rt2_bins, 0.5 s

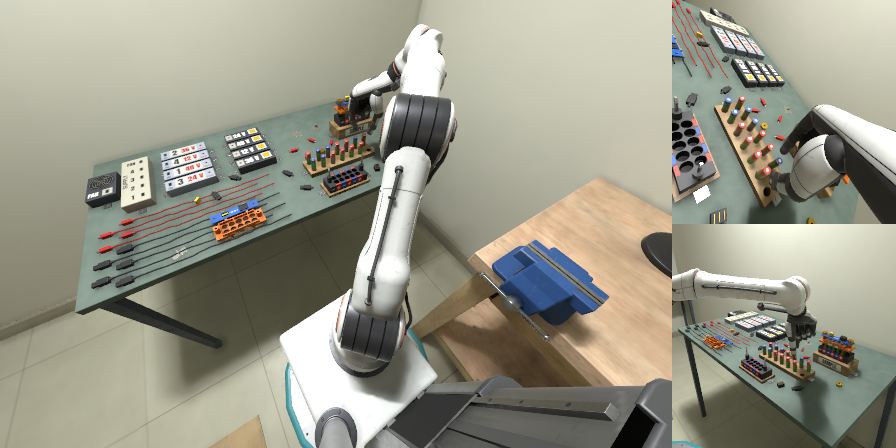R 613 -390 133, 3 1 -100, 89 46 3, 21, tips 21 36 177, 21 96 178, 9 62 106, -14 57 94, -30 56 84. Base. Camera 4 115 588, 50 -32 -80, -54 -84 0

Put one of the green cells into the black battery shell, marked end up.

0 128 128 121 128 128 128 216 128 128 128 128 128 128 128 128 128 128 128 128 128 128 128 128 128 128
